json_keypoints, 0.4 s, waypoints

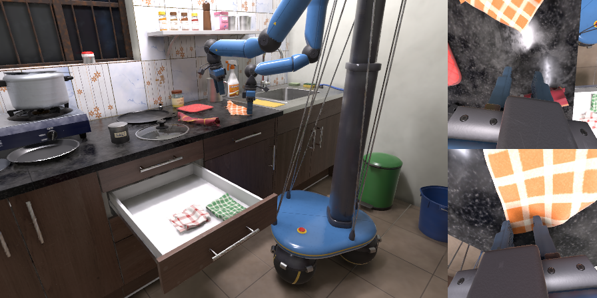R 397 -167 816, 5 -1 -100, 20 -98 2, 34. L 538 -64 949, -10 -20 -97, -59 80 -10, 34. Base. Camera 202 1305 1182, 22 -90 -37, -98 -22 -4
{"right": {"points": [390.8, -166.7, 935.5, 391.6, -140.9, 815.2, 402.1, -194.0, 816.0]}, "left": {"points": [550.2, -40.2, 1065.5, 521.9, -42.6, 945.9, 553.5, -85.4, 951.2]}, "base": [0.0, 0.0, 0.000]}

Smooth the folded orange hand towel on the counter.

{"right": {"points": [389.7, -164.1, 931.8, 391.0, -141.3, 811.6, 400.4, -188.4, 812.4]}, "left": {"points": [550.0, -40.1, 1065.6, 521.6, -42.6, 946.0, 553.3, -85.4, 951.3]}, "base": [0.0, 0.0, -0.001]}
